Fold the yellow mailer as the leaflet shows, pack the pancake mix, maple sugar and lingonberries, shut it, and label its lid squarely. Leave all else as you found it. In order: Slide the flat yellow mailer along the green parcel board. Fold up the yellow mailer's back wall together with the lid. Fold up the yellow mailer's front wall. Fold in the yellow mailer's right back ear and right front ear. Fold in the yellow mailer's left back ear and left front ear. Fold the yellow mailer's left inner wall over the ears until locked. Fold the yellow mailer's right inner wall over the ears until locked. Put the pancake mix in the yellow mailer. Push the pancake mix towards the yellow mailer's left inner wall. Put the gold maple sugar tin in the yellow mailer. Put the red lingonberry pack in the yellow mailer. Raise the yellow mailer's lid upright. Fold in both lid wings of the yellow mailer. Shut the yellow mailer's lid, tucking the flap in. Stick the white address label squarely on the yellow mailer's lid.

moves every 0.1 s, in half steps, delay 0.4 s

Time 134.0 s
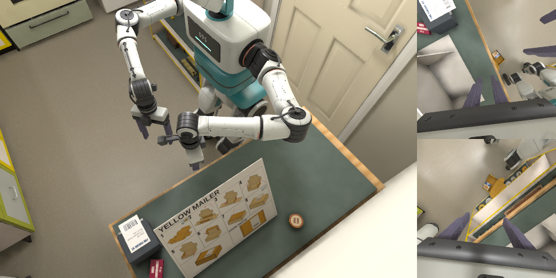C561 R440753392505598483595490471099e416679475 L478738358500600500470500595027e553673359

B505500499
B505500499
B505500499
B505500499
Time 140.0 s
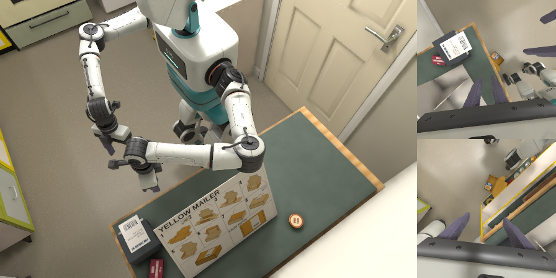C561 R407753373504598483594490468099e386679457 L445738338500600500473500596027e520673337

B502500500
B504500500
B506500499
B507500499
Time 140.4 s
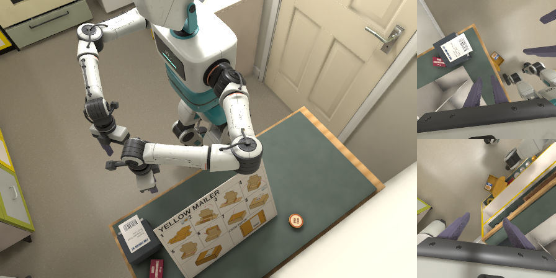C561 R406753373504598483594490467099e385679457 L443738337500600500473500596027e518673336

B508500499
B509500499
B509500499
B510500498
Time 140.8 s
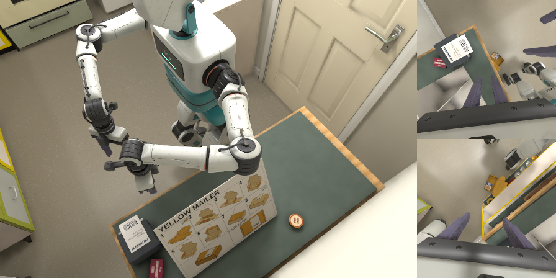C561 R405753372504598483594490467099e384679456 L442738336500600500474500596027e517673335

B510500498
B510500499
B509500499
B509500499
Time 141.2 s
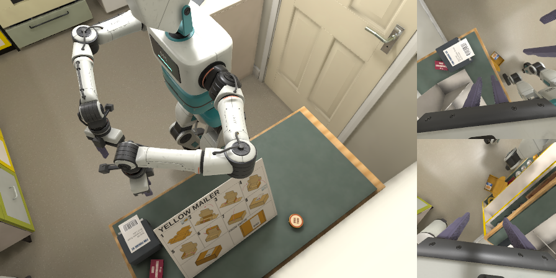C561 R401753370504598483594490467099e381679454 L438738334500600500474500597027e513673333

B508500499
B507500499
B506500499
B504500499
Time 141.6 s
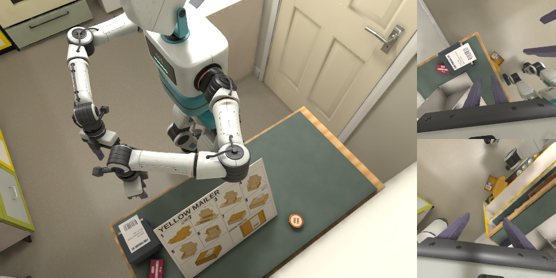C561 R397753368504598483594490467099e377679452 L434738332500600500474500597027e509673330

B502500499
hold
B501500500
B503500500
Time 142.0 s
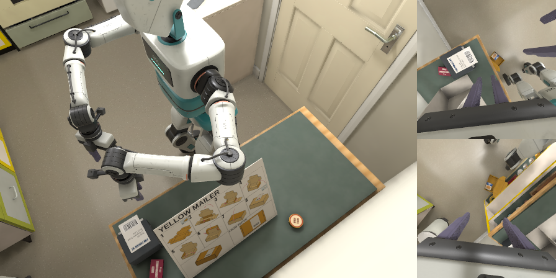C561 R395753366504598483594490466099e375679450 L431738330500600500475500597027e506673328

B504500500
B506500499
B507500499
B508500499
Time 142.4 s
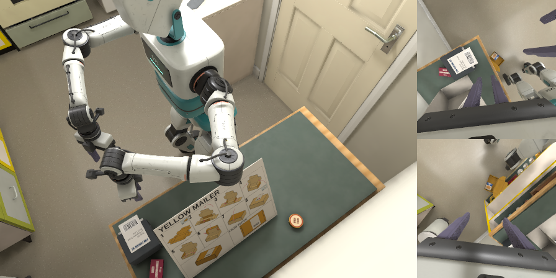C561 R394753366504598483594490466099e374679450 L430738330500600500475500597027e505673328

B509500499
B510500499
B510500498
B510500498
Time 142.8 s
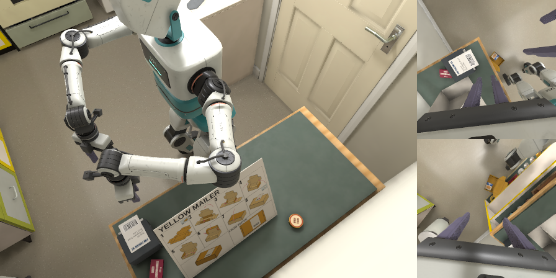C561 R392753365504598483594490466099e372679449 L428738329500600500475500597027e503673326

B510500499
B509500499
B508500499
B508500499
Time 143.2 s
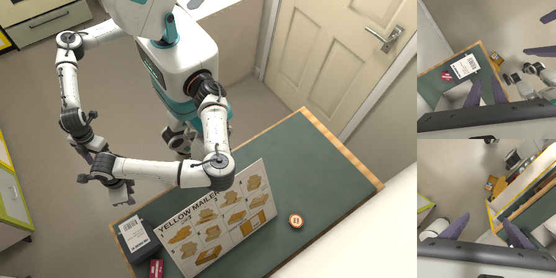C561 R388753363504598483593490466099e369679447 L424738326500600500475500597027e499673324

B507500499
B505500499
B504500499
hold
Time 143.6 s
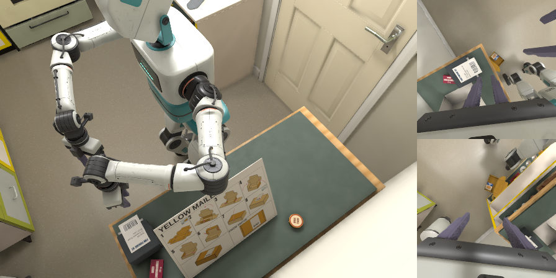C561 R384753361504598483593490465099e365679445 L420738324500600500476500597027e495673321

hold
B501500500
B503500500
B505500499
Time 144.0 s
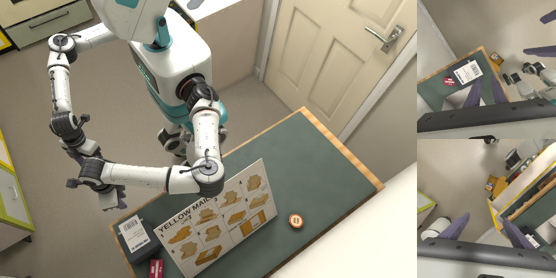C561 R382753360504598483593490465099e363679444 L418738323500600500476500597027e493673320

B506500499
B507500499
B508500499
B509500499
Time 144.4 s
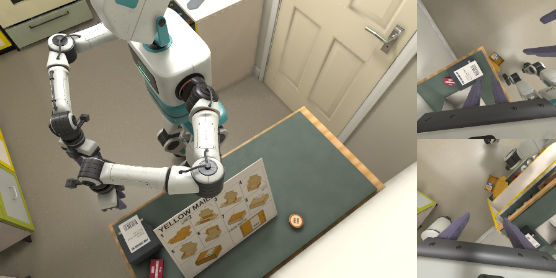C561 R381752359504598483593490465099e362679444 L417738323500600500476500597027e492673319

B510500499
B510500498
B510500498
B510500499
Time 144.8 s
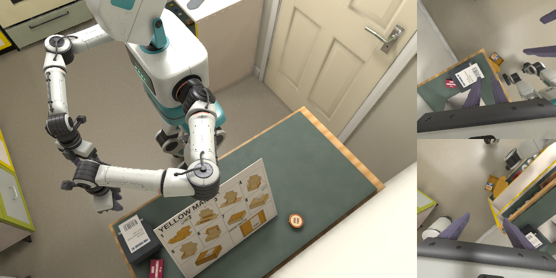C561 R378753358504598483593490465099e360679442 L414738321500600500476500597027e489673318

B509500499
B508500499
B508500499
B507500499
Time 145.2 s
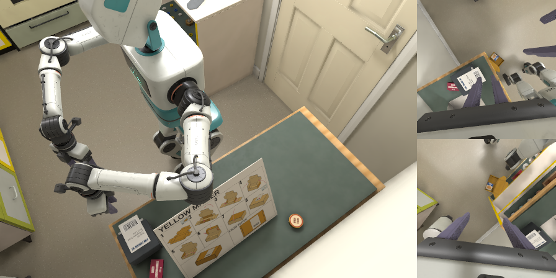C561 R375753356504598483593490464099e356679440 L411738319500600500477500597027e485673315

B505500499
B503500499
hold
B501500500
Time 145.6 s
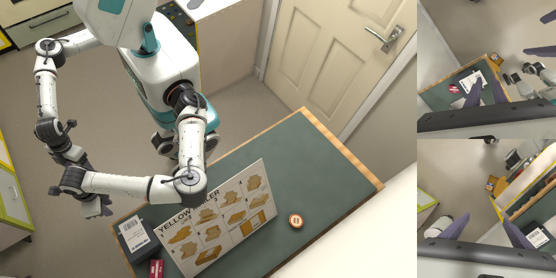C561 R371753354504598483593490464099e353679439 L407738317500600500477500597027e482673313

B502500500
B503500500
B504500499
B506500499
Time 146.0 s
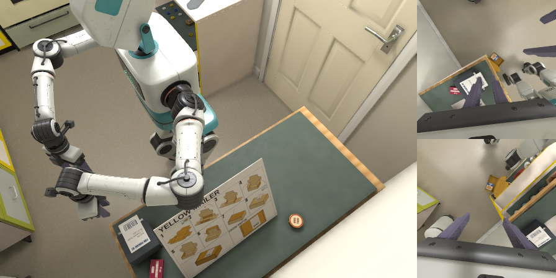C561 R369753353504598483593490464099e352679438 L405738316500600500477500597027e480673312

B508500499
B509500499
B509500499
B509500499
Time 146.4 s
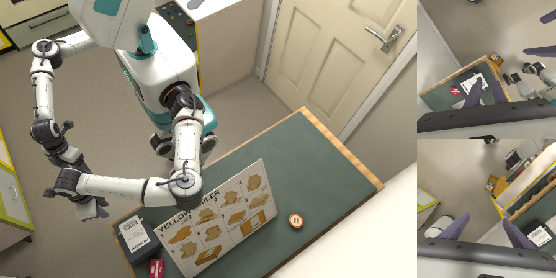C561 R368753353504598483593490464099e351679437 L404738316500600500477500597027e479673311

B510500498
B510500498
B510500499
B509500499
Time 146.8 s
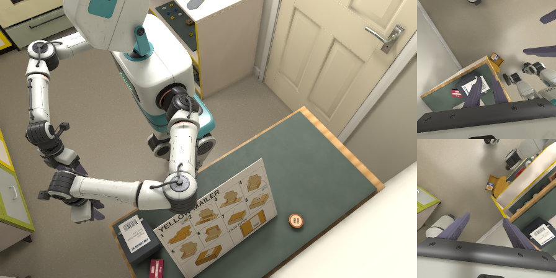C561 R365753351504598483593490463099e348679436 L400738314500600500478500597027e475673309

B509500499
B508500499
B507500499
B505500499
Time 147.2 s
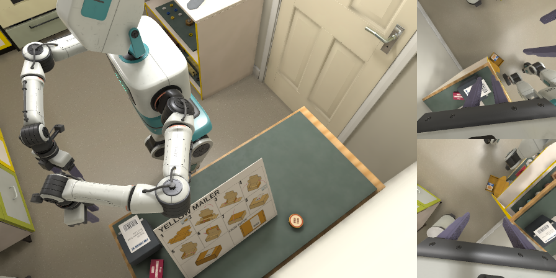C561 R361753349503598483592490463099e344679434 L396738312500600500478500598027e471673307

B503500499
B502500499
hold
B503500500
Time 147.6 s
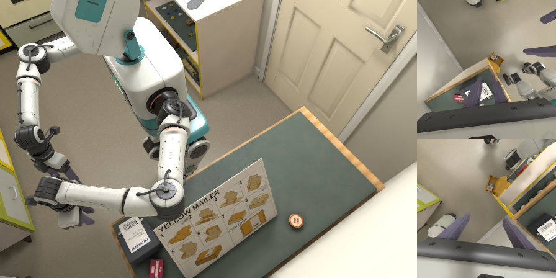C561 R357753347503598483592490463099e341679432 L393738310500600500478500598027e468673305

B504500500
hold
hold
hold
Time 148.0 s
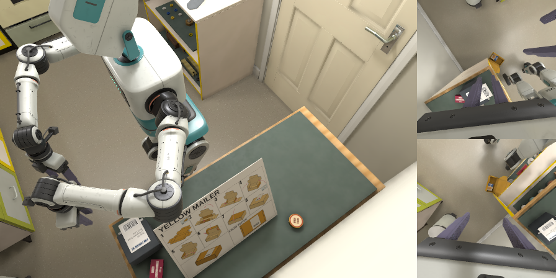C561 R356753347503598483592490462099e340679432 L391738310500600500479500598027e466673304

L498518446506476500505
L498538394511452497511
L516548383514442497500
L540546398513442495517
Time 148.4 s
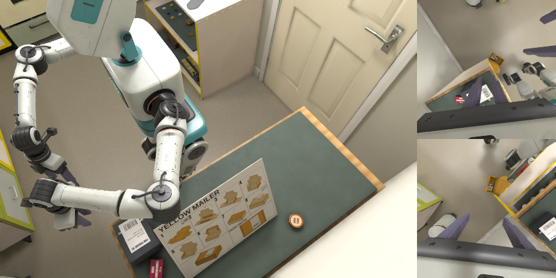C561 R355753346503598483592490462099e339679431 L390738309500600500479500598027e465673304

L570546410510442493500
L592550419511442491506
L602552426511442491500e542520501
L604550430511442491506
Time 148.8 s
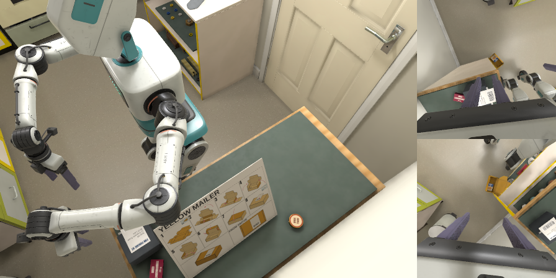C561 R355753346503598483592490462099e339679431 L391745292501600508452494587038e464677303

L603548437510442490500
L603550454511444488506
L602552494512444487500
L596554529511448485500
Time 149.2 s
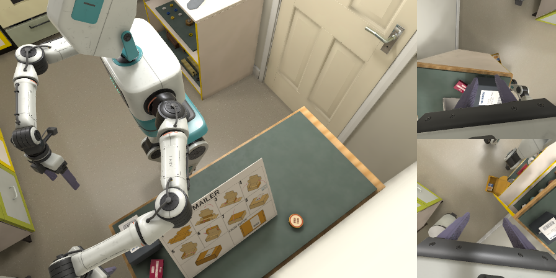C561 R356753346503598483592490462099e339679431 L410755274502598518419491558050e472683302

L566560540507466490500
L534562534503484494500
L509540519503494497500
L502512507
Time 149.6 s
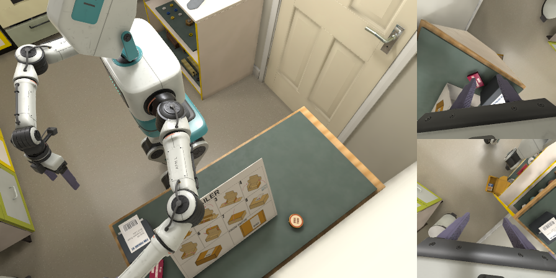C561 R355753346503598483592490462099e339679431 L433766265500596527401495517062e480688304

hold
hold
hold
hold
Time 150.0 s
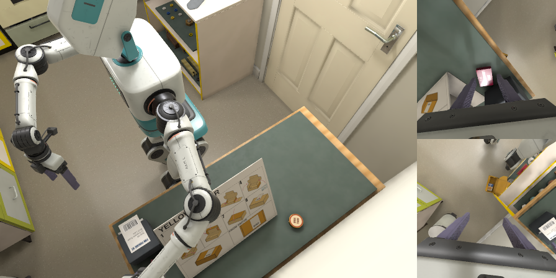C561 R355753346503598483592490462099e339679431 L442778272500595531400500499062e489692306

hold
L499500499
hold
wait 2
L504510504500500500497
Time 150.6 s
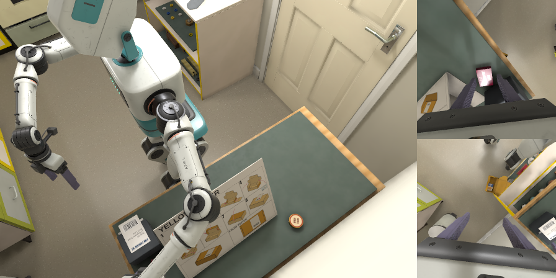C561 R355753346503598483592490462099e339679431 L442778272500595531400500499062e489692306

L509522508
L507528510
L503526508
L500516506499500501497
hold
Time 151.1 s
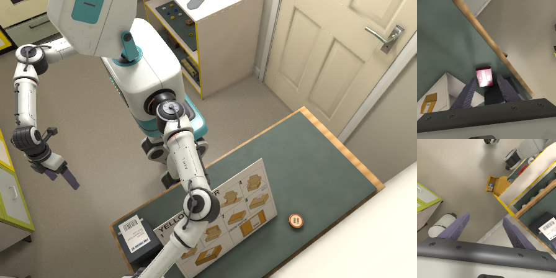C561 R355753346503598483592490462099e339679431 L442779272500595531400500499062e489692306

hold
L499500499500500500497
hold
L500500500500500500497
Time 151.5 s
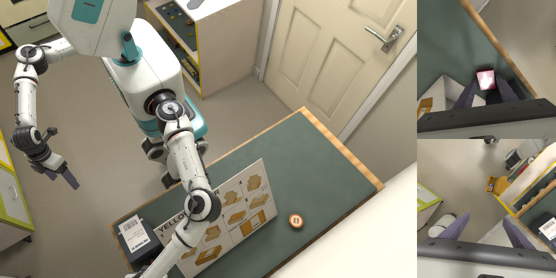C561 R355753346503598483592490462099e339679431 L443784274500595531400500499056e489693306

hold
L500500500500500500497
L500500500
L500500500500500500497
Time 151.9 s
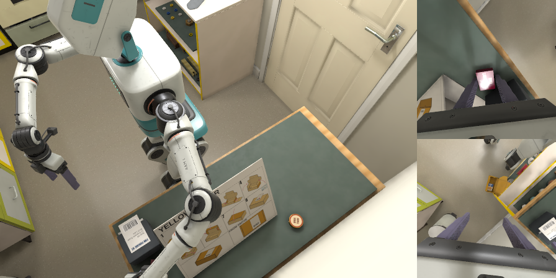C561 R355753346503598483592490462099e339679431 L443784274499595531400500499053e489693306

hold
L500500500500500500497
hold
hold
R476520555501518501495 L501470490
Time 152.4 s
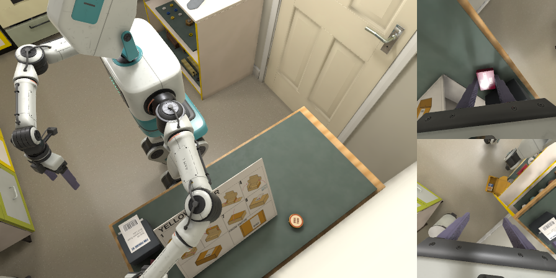C561 R355753346503598483592490462099e339679431 L443784274499595531400500499046e489693306

R451540608504538504490e442488585 L499440480
R444548631504544504500e443484600 L492418479
R445548629504544504492e454488596 L488412478
R446546628504544504500e461496598 L484406488
R445546626504544504494e469500594 L476404502
R445546626506544503500e476504593 L456420530
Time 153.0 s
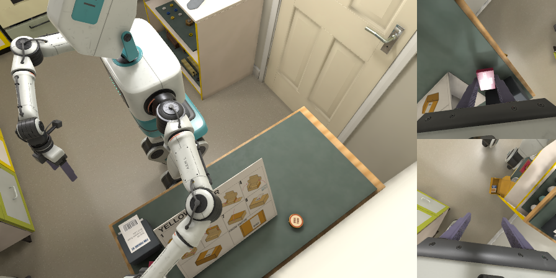C561 R349758361498599484584493446089e333678441 L443775271499595531400499499046e490692306

R446548628507544504495e482508593 L438442552501504499500
R448552626506542505500e489512588 L424458566501506499500
R453556623506542505495e493518587 L418466576
R466564619506542503500e497526579 L418468582500504500500
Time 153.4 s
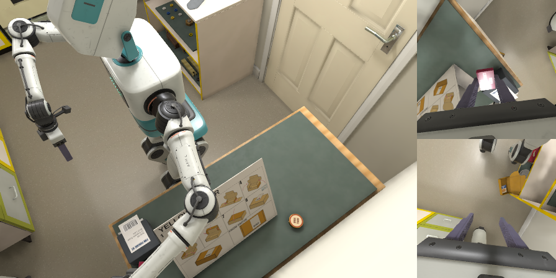C561 R337768389490599488562497421077e324676462 L438755270499595530400499499046e489689306

R480574615506540503496e500546579 L424470585500506500500
R491584609504538504500e504572581 L437476591501506501500
R501594608506536505495e511580570 L450482601e494490500
R508598606504536504500e518578566 L463486607501504501500e493492499
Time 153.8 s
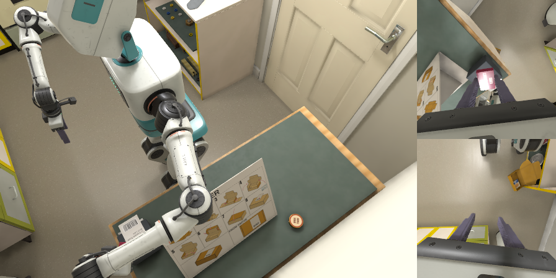C561 R326780417485599496533501406067e321679483 L421746285501595530400500502046e485686305

R511600603504536504495e523572563 L471490613e486494498
R508600603504536504500 L471488616503504500500e483486498
R511602603504534504496e530558550 L473490617503504500500e473484497
R511600603503534506500 L474490615503504500500e465480497
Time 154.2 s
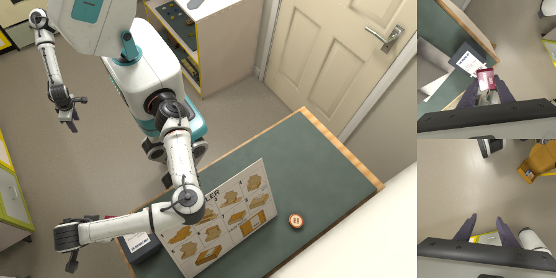C561 R325797438482598503508504400058e322693500 L409741303502595530400500506046e480682304

R512600604503536506495 L476490617501504501500e455476499
R511600603503536503500 L473490617501504501500e446472499
R512600601503536503496 L473490617e434468504
R511600603502536504500e533554520 L473490617503504500500e424464508
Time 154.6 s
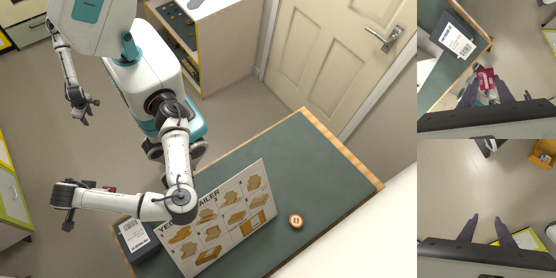C561 R327822464482598512478508403049e328707512 L402738332503595530400501509046e476679304

R510594594502532504500 L473490608e421464514
R506556561503520503500 L483494569501502501500
R502516515
R500498500
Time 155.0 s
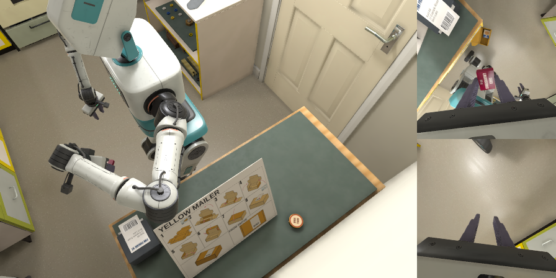C561 R330845487483597519451509413040e333717517 L397736357504595530401501512046e464673304

hold
L499500501503500500500
B500500505
B500500513
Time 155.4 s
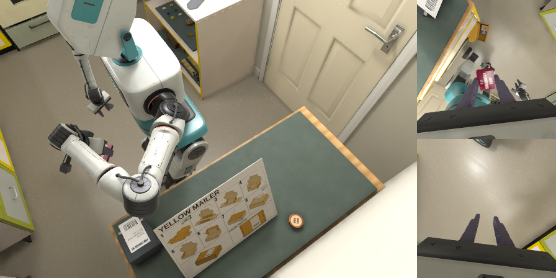C561 R331855497484596522441509420040e337724518 L394735369504595530401500514046e453667306

B500500522
R500500497 B500500531
B500500539
L501500499 B500500547
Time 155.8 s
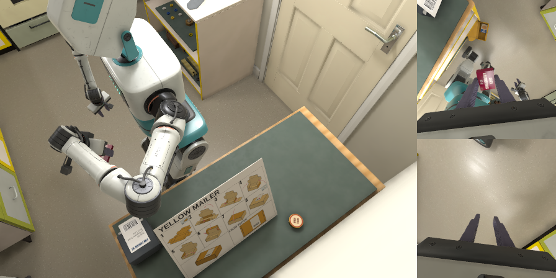C561 R330855496484596522442509419040e337724518 L395735369504595531401500512046e454668306

B500500555
B500500561
R499500498 B500500566
B500500571
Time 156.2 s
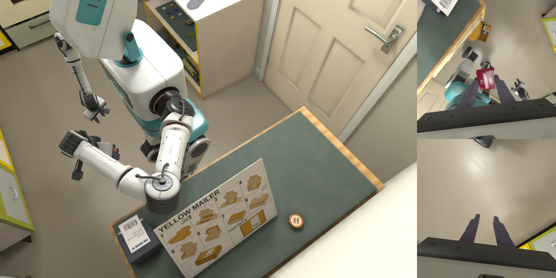C561 R325855484481596520451509414040e330724508 L402735364501595531400500502046e465668307

B500500575
L502500499 B500500578
B500500580
B500500581
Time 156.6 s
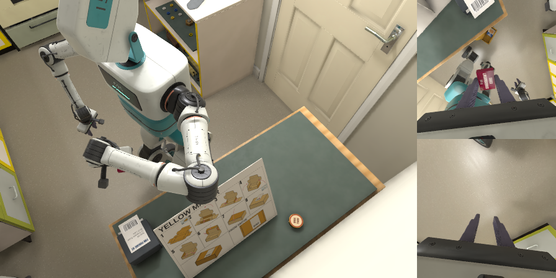C561 R317855461478596517468509406040e319724487 L417735358495595531401500483046e489668314

B500500580
B500500578
B500500576
B500500573
